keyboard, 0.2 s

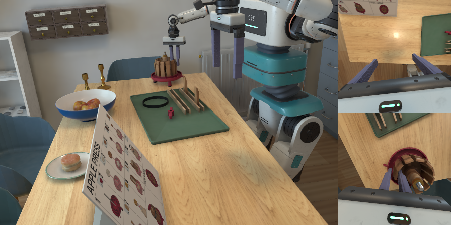R 5 518 1935, 0 100 0, -96 0 28, 23. L 158 284 971, 0 100 0, -30 0 95, 128. Base. Camera 640, -3 40 92, 100 6 0

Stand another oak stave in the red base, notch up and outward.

R> r3
